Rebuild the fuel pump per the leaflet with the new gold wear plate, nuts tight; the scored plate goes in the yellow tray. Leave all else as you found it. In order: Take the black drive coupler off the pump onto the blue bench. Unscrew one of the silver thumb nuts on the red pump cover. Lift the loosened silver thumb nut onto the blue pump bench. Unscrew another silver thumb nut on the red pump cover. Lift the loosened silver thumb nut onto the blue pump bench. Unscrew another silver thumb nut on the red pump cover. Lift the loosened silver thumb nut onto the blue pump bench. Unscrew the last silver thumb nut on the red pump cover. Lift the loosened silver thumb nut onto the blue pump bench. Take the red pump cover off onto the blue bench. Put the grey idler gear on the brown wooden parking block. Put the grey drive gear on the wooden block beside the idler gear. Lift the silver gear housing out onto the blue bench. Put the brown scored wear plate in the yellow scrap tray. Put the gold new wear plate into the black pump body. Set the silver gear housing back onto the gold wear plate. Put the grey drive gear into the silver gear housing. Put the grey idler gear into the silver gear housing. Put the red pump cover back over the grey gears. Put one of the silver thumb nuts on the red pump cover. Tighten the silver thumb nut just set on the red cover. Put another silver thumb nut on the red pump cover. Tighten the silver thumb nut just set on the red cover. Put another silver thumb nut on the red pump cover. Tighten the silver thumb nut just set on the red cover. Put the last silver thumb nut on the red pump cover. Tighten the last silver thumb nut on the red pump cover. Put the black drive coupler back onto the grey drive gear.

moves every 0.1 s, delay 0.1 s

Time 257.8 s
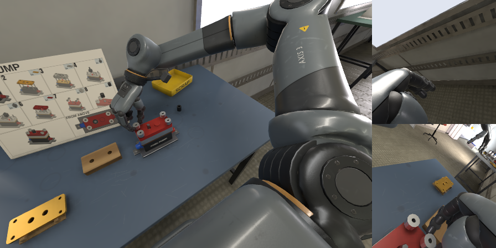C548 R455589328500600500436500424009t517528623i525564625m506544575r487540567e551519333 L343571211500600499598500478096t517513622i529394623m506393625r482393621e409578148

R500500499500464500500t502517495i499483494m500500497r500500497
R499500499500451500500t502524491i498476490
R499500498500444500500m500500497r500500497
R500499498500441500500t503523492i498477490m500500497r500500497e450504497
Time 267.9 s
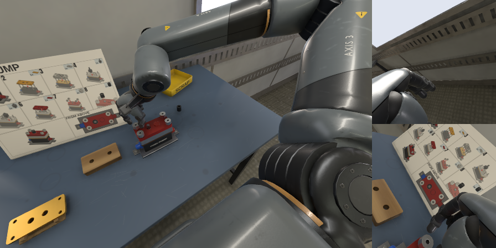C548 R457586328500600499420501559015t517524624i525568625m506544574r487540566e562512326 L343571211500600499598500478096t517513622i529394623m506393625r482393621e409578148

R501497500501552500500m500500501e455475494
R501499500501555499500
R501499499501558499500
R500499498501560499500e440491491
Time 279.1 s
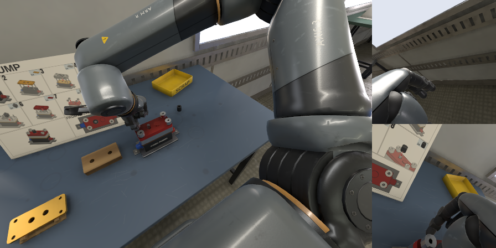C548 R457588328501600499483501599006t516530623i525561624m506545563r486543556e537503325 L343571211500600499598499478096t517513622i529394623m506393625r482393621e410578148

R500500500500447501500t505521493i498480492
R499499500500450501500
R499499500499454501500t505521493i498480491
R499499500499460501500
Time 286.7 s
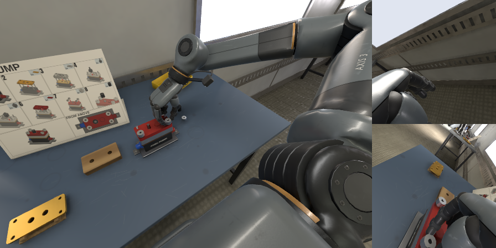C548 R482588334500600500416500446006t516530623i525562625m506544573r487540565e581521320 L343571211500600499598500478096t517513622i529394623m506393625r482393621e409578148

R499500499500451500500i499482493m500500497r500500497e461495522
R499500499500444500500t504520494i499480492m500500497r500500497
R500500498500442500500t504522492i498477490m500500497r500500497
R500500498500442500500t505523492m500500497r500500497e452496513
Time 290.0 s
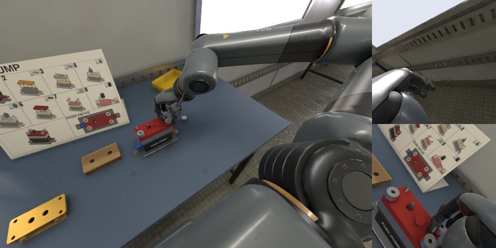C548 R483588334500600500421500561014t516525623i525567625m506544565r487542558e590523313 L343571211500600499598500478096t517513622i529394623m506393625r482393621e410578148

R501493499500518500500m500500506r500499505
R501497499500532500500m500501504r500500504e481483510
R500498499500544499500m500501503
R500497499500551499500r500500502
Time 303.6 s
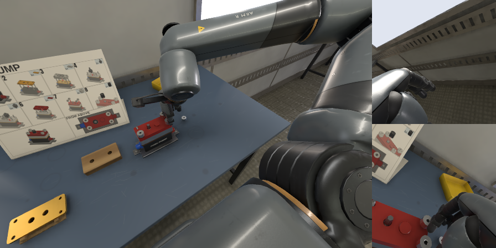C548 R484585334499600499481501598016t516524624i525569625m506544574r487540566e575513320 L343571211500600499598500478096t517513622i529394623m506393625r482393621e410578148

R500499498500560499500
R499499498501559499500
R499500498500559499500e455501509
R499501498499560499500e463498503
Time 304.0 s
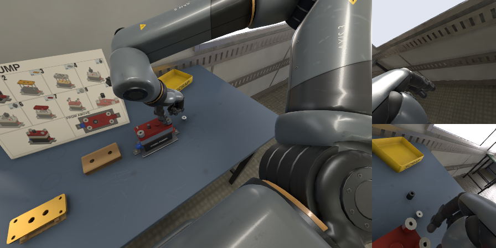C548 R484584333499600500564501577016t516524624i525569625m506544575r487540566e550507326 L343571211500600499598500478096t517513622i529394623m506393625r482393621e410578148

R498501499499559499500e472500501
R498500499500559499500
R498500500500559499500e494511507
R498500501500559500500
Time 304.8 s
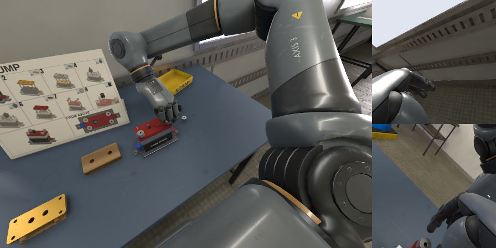C548 R482585332500600500563500422016t516524624i525569625m506544575r487540566e543513330 L343571211500600499598500478096t517513622i529394623m506393625r482393621e410578148

R499500501499559501500e542504493
R500500502499560501500
R500501502500560501500
R500504502500558501500e553514483
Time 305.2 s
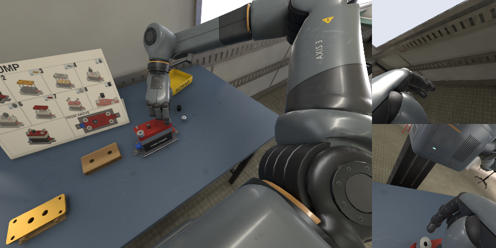C548 R482584333501600500479501402016t516524624i525569625m506544575r487540566e560515328 L343571211500600499598499478096t517513622i529394623m506393625r482393621e410578148

R501508502500552501500
R501510502500544501500t500504500i499495500
R500506500500525501500t500506500i499493500
R500502500500508501500
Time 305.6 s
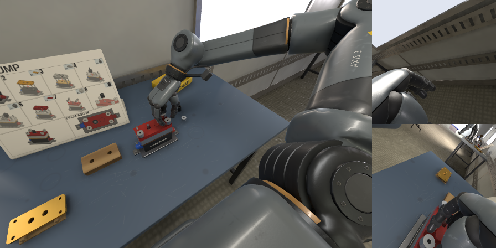C548 R482588334501600500417501445015t517525624i525568625m506544575r487540566e579519321 L343571211500600499598500478096t517513622i529394623m506393625r482393621e409578148

Rt501501499i500497499
R500500500t501508498i499491497m500500499r500500499
Rt502517495i499483494m500500497r500500497
R500500500500496500500t502525492i498477490
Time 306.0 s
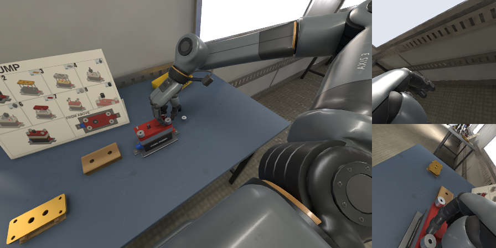C548 R482588334501600499413500451008t517528623i525562625m506544575r487540566e581520320 L343571211500600499598500478096t517513622i529394623m506393625r482393621e410578148

R500500500500480500500t503525491i498477489m500500497r500500497
R499500499500463500500i498476489m500500497r500500497
R498500499500450500500t505522492i498478490m500500497
R499499499500443500500t506521493i498480492m500500497r500500497
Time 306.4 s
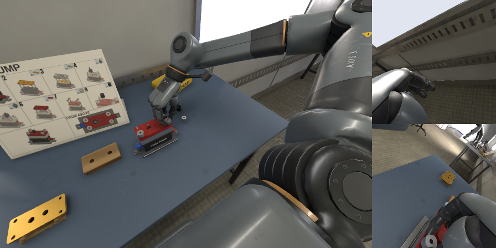C548 R482588334501600500431500428005t514531623i525561624m506544571r487540562e574520324 L343571211500600499598500478096t517513622i529394623m506393625r482393621e409578148

R499499498500441500500t506519494i498481493m500500497r500500497
R499499498500441500500t506517495i499482494m500500497e452497514
R500499498500440500500t506515495i499484494m500500497r500501498
R501499498500440500500t504512496i499487495m500500497r500501498
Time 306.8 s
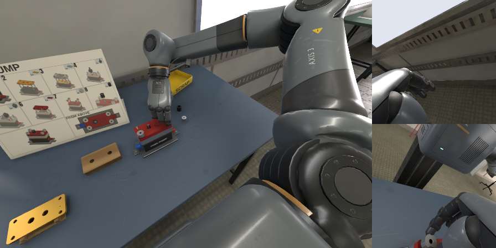C548 R482588333500600500509500400005t515531623i525561625m506544567r487540559e555520332 L343571211500600499598500478096t517513622i529394623m506393625r482393621e410578148

R501500498501441500500t503509498i499490497m500500497e467493500
R502500499501440500500t502508498i499492497m500501498r500501499
R502499499501440499500t502511497i499490496r500502499
R502499500501441499500t502513497i499488496e487479490
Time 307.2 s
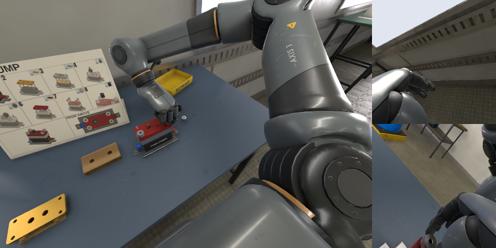C548 R483588332499600499583501445007t516529623i525561625m506544564r487541557e542517333 L343571211500600499598500478096t517513622i529394623m506393625r482393621e410578148

R502500500501441500500t502514496e496475487
R503499500501440500500t503519494i498482493
R503499501501440500500t504519494i499481492e518487491
R502500502500440500500i498482493
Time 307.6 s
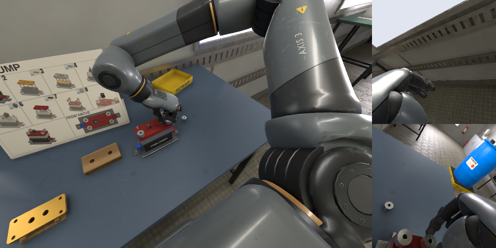C548 R483588332499600499596501529007t516530623i525561625m506545564r486543556e540510329 L343571211500600499598499478096t517513622i529394623m506393625r482393621e410578148

R502499502500440500500t504517495i499483494
R502499501500441500500
R501500502501441501500
R501500502500442501500t503516495i499485494
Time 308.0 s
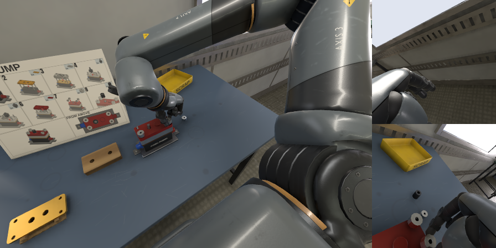C548 R484588333500600499537501593007t517530623i525561625m506545564r486543556e556508326 L343571211500600499598499478096t517513622i529394623m506393625r482393621e410578148

R500500501500443501500t503514496i499486495
R500500501500445501500t503512497i499488496
R500499501500449501500
R500499501500455501500i499489496
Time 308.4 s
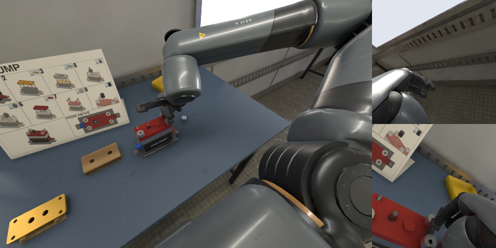C548 R483588334501600499455501590007t516530623i525561625m506545564r486543556e581518318 L343571211500600499598499478096t517513622i529394623m506393625r482393621e409578148

R500497501500473502500t502510497
R500495501499493502500t502509498i499489497
R500494500499505501500t502510498
R500494500500508500500t503512497i499487496
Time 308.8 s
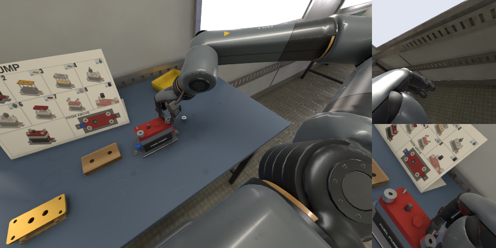C548 R483587334500600500423500564007t516530623i525562625m506545564r486543556e590523313 L343571211500600499598500478096t517513622i529394623m506393625r482393621e409578148

R500496500500506500500t502511497i499489496
R500498500t502508498i499492497
Rt502506499i499494498
Rt503505499i500495498m500499501r500499502
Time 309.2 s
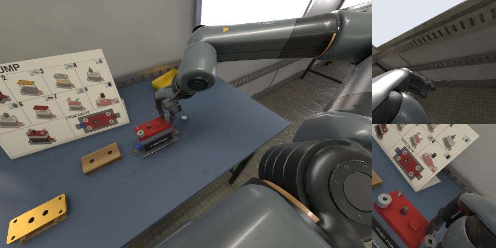C548 R483585334500600499428500570007t516530624i525561625m506545564r486543556e589522313 L343571211500600499598500478096t517513622i529394623m506393625r482393621e410578148

R500499500t502506499i499493498m500499502
R500494500500505500500
R500488500500511500500t501510498i499491497m500500501
R501483500500518500500t502511497i499490497m500501499r500500499e491488502
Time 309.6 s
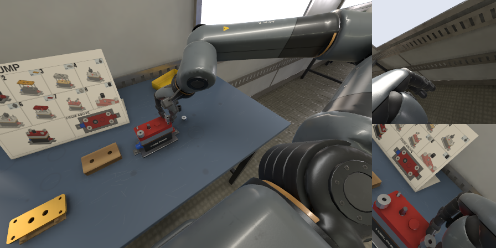C548 R483584334500600499430500572007t517529624i525562625m506544565r487542558e589522313 L343571211500600499598500478096t517513622i529394623m506393625r482393621e410578148

R503481500500525500500t502509498i499491497
R508486502500533499500t502508498i499492498
R513495504500541499500t502507498i499493497
R518503506501548499500i499493498
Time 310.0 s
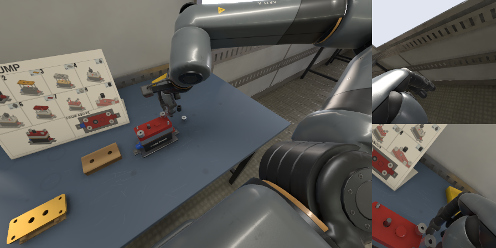C548 R485577334500600499460501592007t516530624i525562625m506545564r487542557e584517315 L343571211500600499598500478096t517513622i529394623m506393625r482393621e410578148

R521508507501552499500t502505499i499494498m500499501r500500501e467483514
R522512507501554499500t502508498i499492497e465485514
R522514507501554499500t503513497i499487496e466491514
R523518507500555499500t503514496i499486495e470500515
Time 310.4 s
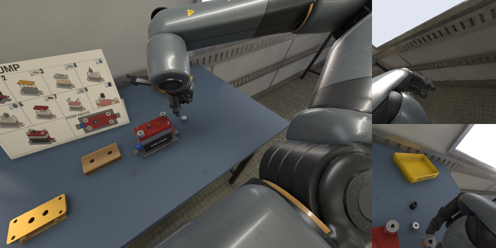C548 R493580337499600500534500594007t517529624i525562625m506544565r487542558e572510320 L343571211500600499598500478096t517513622i529394623m506393625r482393621e410578148

R522521507500554499500t503517495i499484494m500501499r500501499e476505514
R521522506500550498500t503515495i499485494e483509513
R519522505500544498500t503514496i499486495e489511511
R515529504500534499500m500500499r500500499
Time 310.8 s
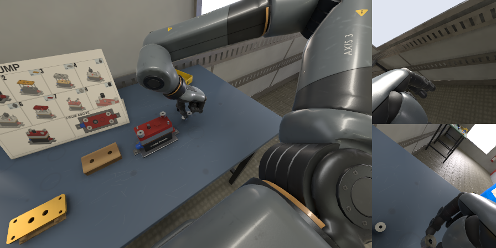C548 R503588340500600501591499542006t516530623i525561625m506545564r486543557e562512326 L343571211500600499598500478096t517513622i529394623m506393625r482393621e410578148

R510536503500524500500t504515496i499485495
R506539502500514500500
R503539501500507500500t503512497i499488496
R501530500t501504499i500495498
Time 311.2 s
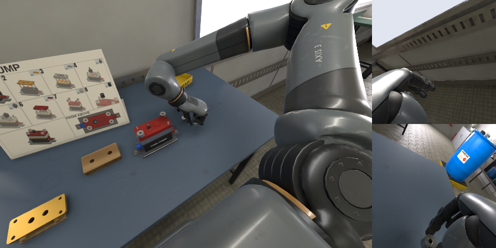C548 R508603341502600500600498504006t516530623i525561625m506545564r486543556e558518330 L343571211500600499598500478096t517513622i529394623m506393625r482393621e410578148

R500518500t500499500i500501500
R500508500t500499500i500501500
Rt500498500i500502500
Rt500498500i500502500
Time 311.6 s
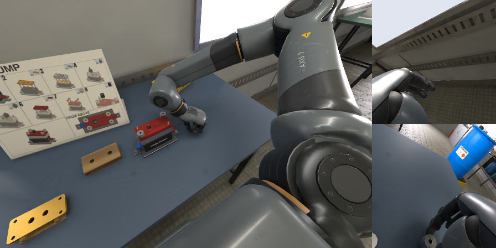C548 R508612342502600500600498502009t516528623i525563625m506545564r486543556e556522333 L343571211500600499598500478096t517513622i529394623m506393625r482393621e410578148

R500500500t500495500i500506500m500500501r500500501
Rt501495500m500499505r500499505
Rt501497500m500500506
Rm500500506r500499505
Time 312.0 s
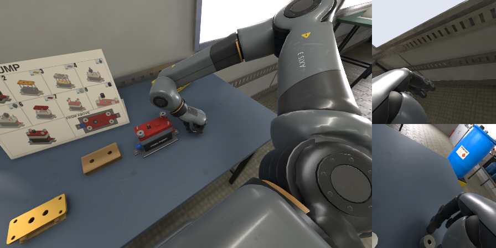C548 R508612342501600500600499502015t516524624i525568625m506545565r486543558e556522333 L343571211500600499598500478096t517513622i529394623m506393625r482393621e410578148

R500499499m500500506r500499505
R500491499m500500505r500499505
R500481500m500499504r500499504e504491495
R499469500500502500500e507486492
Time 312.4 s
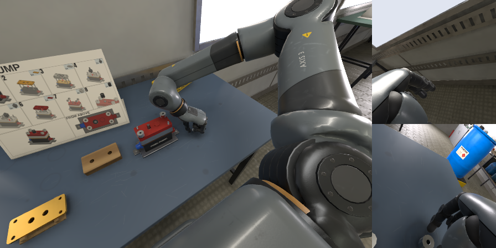C548 R508611341501600500600499502017t517523623i526569625m506544573r487541565e556522332 L343571211500600499598500478096t517513622i529394623m506393625r482393621e410578148

R497459498500505500500
R491457496500513500500
R485459494500522500500
R478464491500532500500
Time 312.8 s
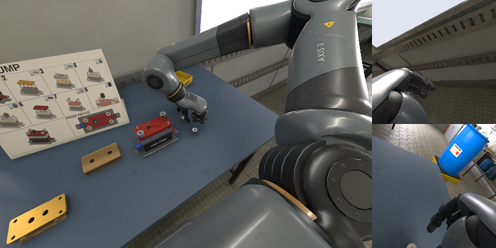C548 R506595341501600501600499493017t517523623i526569625m506543575r487540567e559516329 L343571211500600499598500478096t517513622i529394623m506393625r482393621e409578148

R472470488500541500500e483495502
R468482486500548500500e483498503
R466492485500552500500e487503504
R465499484499554500500e495505504
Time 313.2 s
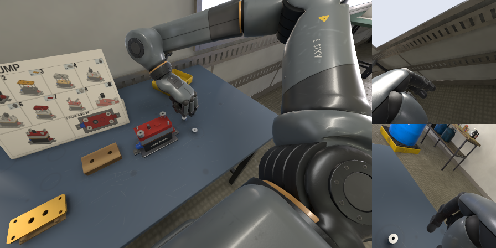C548 R495582336501600501580500440017t517523623i526569625m506543575r487540567e553514330 L343571211500600499598500478096t517513622i529394623m506393625r482393621e410578148

R464501484500555501500e502504502
R465502484500554501500e509502499
R466503483500554501500
R466502484500553501500
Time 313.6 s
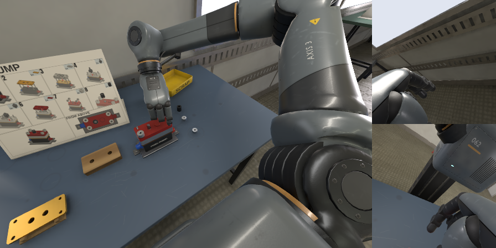C548 R480582329501600500513500401017t517523623i526569625m506543575r487540567e553515330 L343571211500600499598500478096t517513622i529394623m506393625r482393621e410578148

R467501485500550501500
R472501487500543501500
R478502489500535502500e511493493
R484501492500525502500
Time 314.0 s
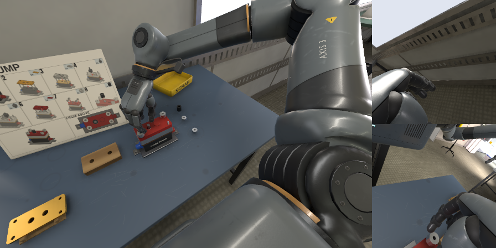C548 R466582322502600500445501417017t517523623i526569625m506543575r487540567e558514328 L343571211500600499598500478096t517513622i529394623m506393625r482393621e409578148

R490501495499516501500
R495501498499508501500
R498501500500503501500
hold
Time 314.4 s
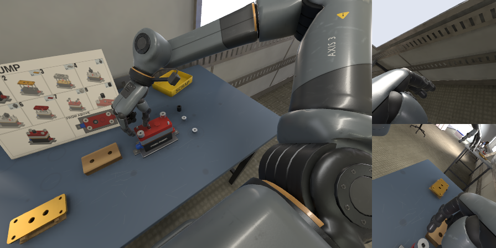C548 R461583320501600499425500434017t517523623i526569625m506543575r487540567e560512327 L343571211500600499598500478096t517513622i529394623m506393625r482393621e410578148

hold
R501504499
R501508499
R500511500
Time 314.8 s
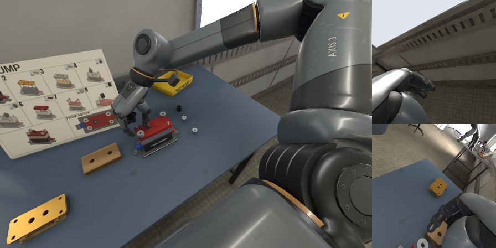C548 R461584320500600500424500435017t517523623i526569625m506543575r487540567e560513327 L343571211500600499598500478096t517513622i529394623m506393625r482393621e410578148

R500512500t500503500i499496500
R500509500t500505500i499494500
R500505500i499494500
Rt500504500i499495499
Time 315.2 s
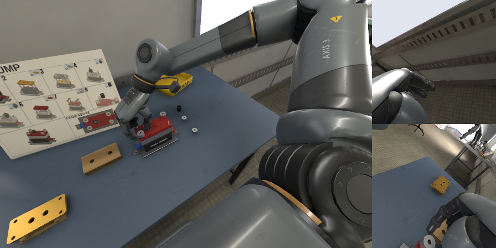C548 R461588320500600500424500434013t517525623i525566625m506543575r487540567e560514328 L343571211500600499598500478096t517513622i529394623m506393625r482393621e410578148

Rt500504500
Rt500504500
R500500500501497500500t501508498i499490497m500500499r500500499
R500500499501482500500t502517494i498481493m500500497r500500497
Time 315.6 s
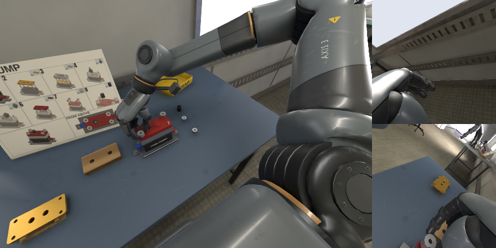C548 R461589320500600500425500434008t517529624i525563625m506543575r487540567e560514328 L343571211500600499598500478096t517513622i529394623m506393625r482393621e410578148

R499500499500464499500t503524491i498474489
R499500499500451499500m500500497r500500497e459507512
R499499499500444500500m500500497r500500497
R500499498500442500500t505522492m500500497
